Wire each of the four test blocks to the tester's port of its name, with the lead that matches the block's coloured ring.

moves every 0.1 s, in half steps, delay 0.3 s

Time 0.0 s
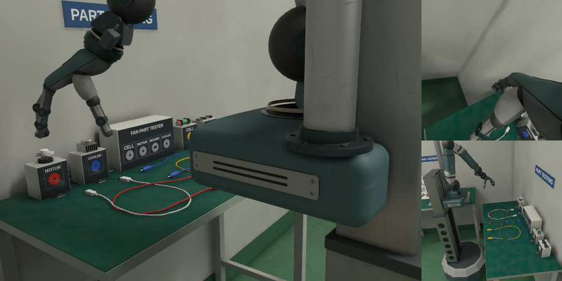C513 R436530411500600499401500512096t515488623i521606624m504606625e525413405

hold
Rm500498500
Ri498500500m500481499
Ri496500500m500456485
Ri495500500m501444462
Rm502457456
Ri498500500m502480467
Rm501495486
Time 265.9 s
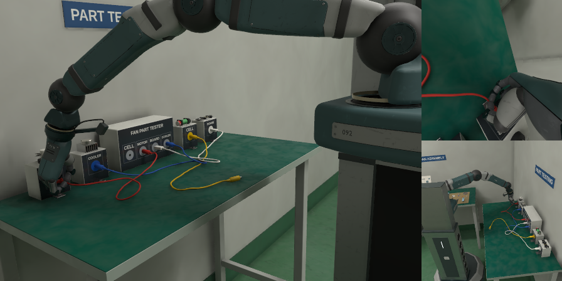C513 R402576474492575565456556430000t519538606i521551607m506543569e491479440

R496498504t499496502i499507501m500500502
R496498504t499491501i498513501m500500502
R497500503500500500500t499489502i498514502m500500502
Rt499492501i498511501m500500502
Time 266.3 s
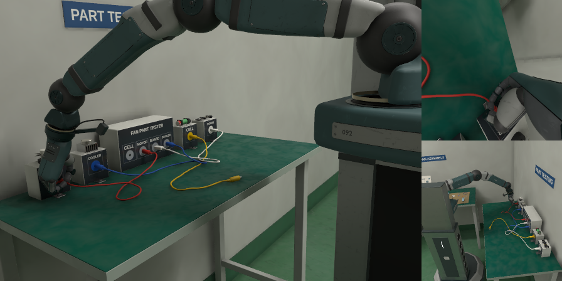C513 R402576474492575565456556430000t519538606i520552606m506543571e491478440

Rt499497499i499504500m500500502
hold
Rt500500499
hold
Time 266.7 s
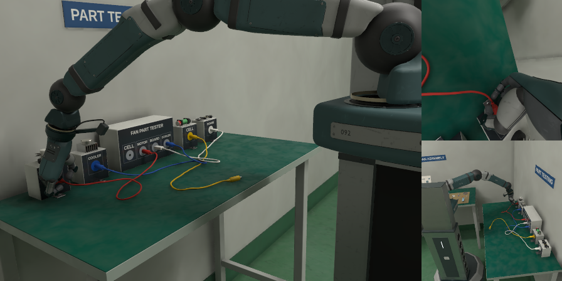C513 R402576475492575565456556430012t518528608i517566608m506543573e491478440

hold
R500480486500498500500t500496500i500504500
R503458472
R525438460499500504500
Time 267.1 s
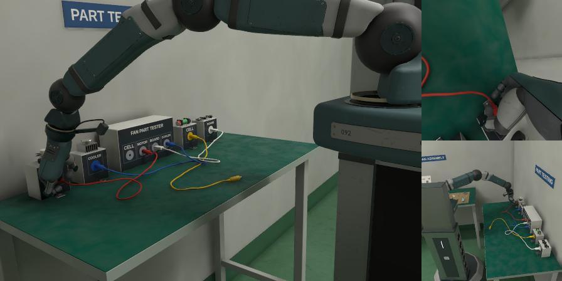C513 R402576475492575565456556430013t517528606i517567608m506543574e491478440

R549432461499506507500
R575446487494524514500
R595470515489542523500
R601486526489550531500
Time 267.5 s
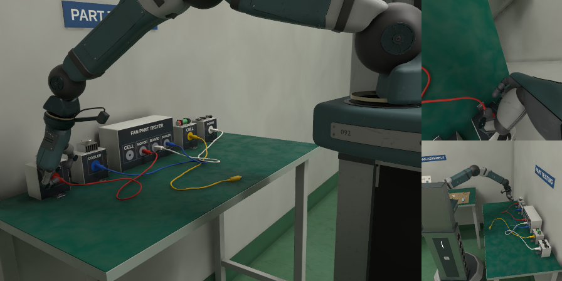C513 R407564467490575565454554430018t517524606i517570608m506543574e495461436

R598492526488548535500
R594498527489546540500
R591502530490544541500
R591502530489542543500
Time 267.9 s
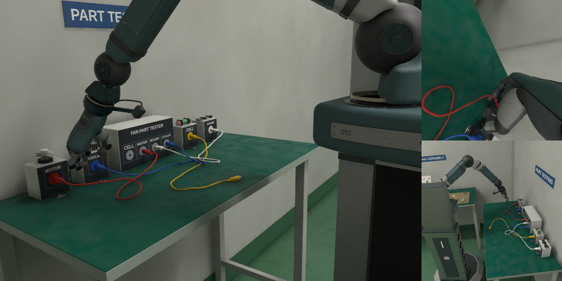C513 R428560471494579561422534448018t517524606i517570608m506543574e509442438

R592500532488542541500
R598500534482546536500
R599498539476548527500
R597498542470548516500
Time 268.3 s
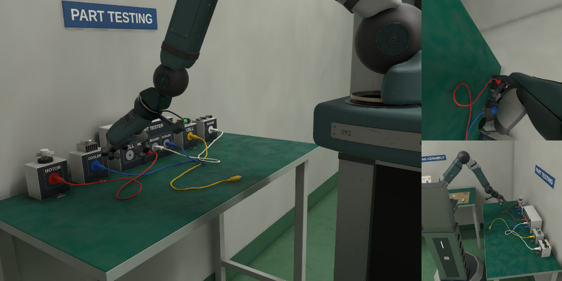C513 R447560477488581557403502476018t517524606i517570608m506543574e517435441

R592498543466548506500
R588500542462548496500
R582500542460548492500
R581504540462548490500
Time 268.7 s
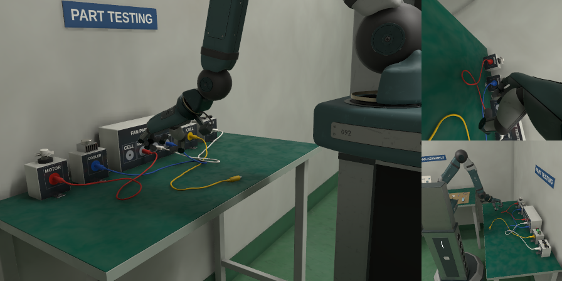C513 R468560485494591542402487514018t517524606i517570608m506543574e525431446

R584514537465550493500
R591528533469552500500
R594540527476554504500
R589550520485548510500
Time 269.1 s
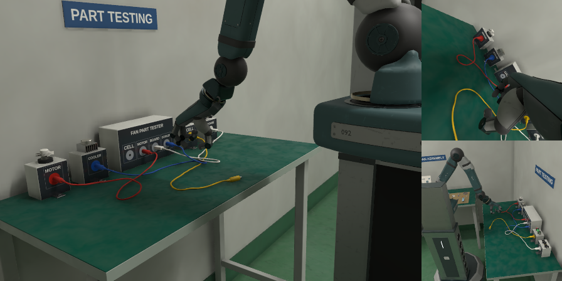C513 R487562491509599513414501551018t517524606i517571608m506543574e534427450

R579552516492542511500
R562544511496532510500
R545532508497524509500
R530518504499514504500
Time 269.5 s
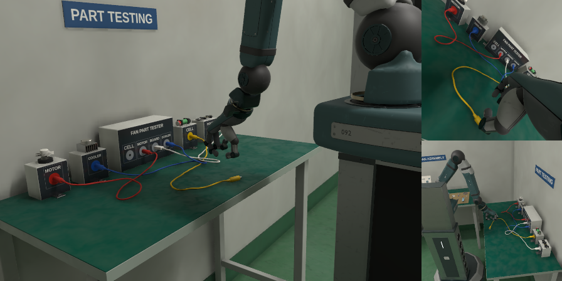C513 R506573495502600496440504580018t517524606i517571608m506543574e536432460

R516508504499506501500
R507504501500502500500
hold
hold
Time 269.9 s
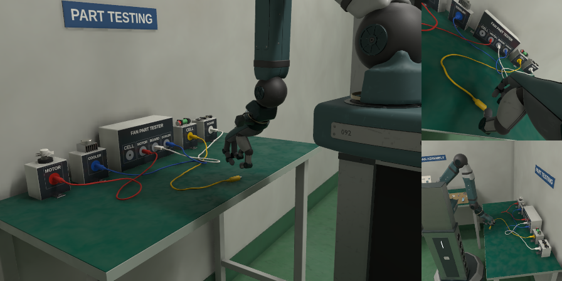C513 R511576495499600495448504585018t517524606i517571608m506543574e537436466

hold
R489520497500496500500t500502499i500498499
R479538496500494500500t500509498i501491497m500500498
R480540495500494500500t500503499i500497499m499500500
R489532494500496500500t500510497i501491497m500500498
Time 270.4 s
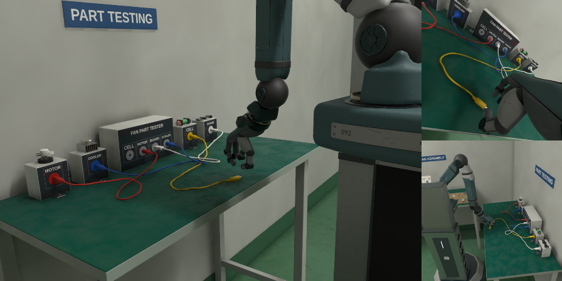C513 R511577495499600495447503585018t517524606i517570608m506543574e536437467

R496524496t500499501i500499501m500500501
R497516497t500506498i501492497m500500498
R499508499t500498501i500500501m500500501
Rt500497502i499504502m500500501
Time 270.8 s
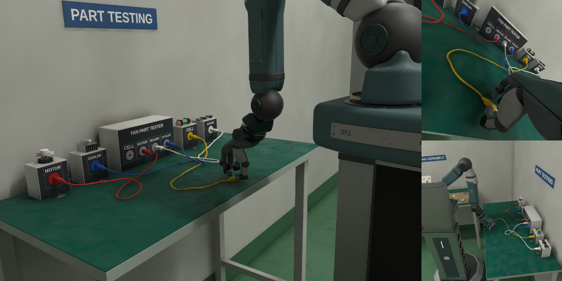C513 R508586494499600495444504583006t517532604i518562605m506543573e531444471

Rt500495502
hold
Rt500504500i500497501
hold
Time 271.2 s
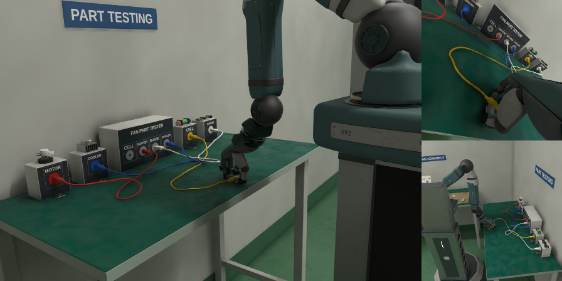C513 R508587494499600495444503583008t517530606i518562606m506543573e530445471

hold
Rt500503500i500496501
Rt500502500i500496501
Rt500502500i500496500
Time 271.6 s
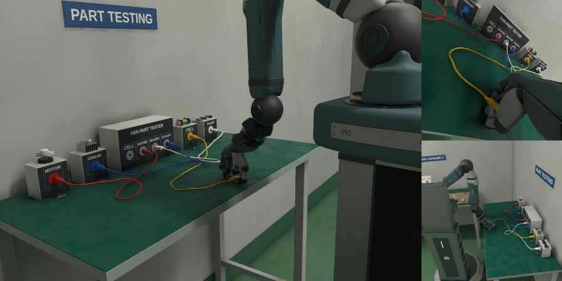C513 R507586494499600495444503583005t517532606i518562607m506543574e530445471

Rt500498500i500499500
Rt500500499i500498499m500500499
Rt501502498i501497498m500500497
hold
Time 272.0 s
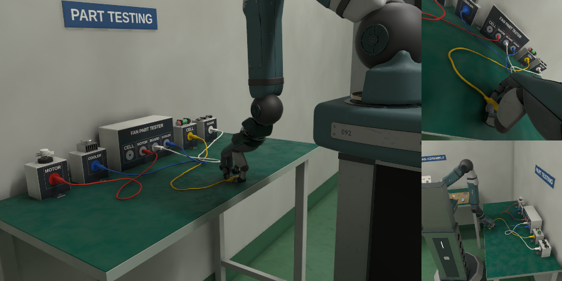C513 R507586494499600496444503583002t517534607i518559608m506543574e530445471

Rt501503499m500500497
Ri500498500m500500497
Rm500500497
R500500500501494496500m500500497
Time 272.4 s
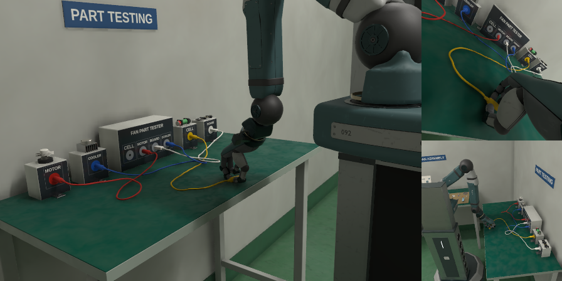C513 R508586494499600495444503583002t518534605i519558607m506543571e530445471

R500500500513468484500t500503499i500497500m500500497
R497498500525442471500
R497498500534432469500
R499500499539434471500t500504499m500501498
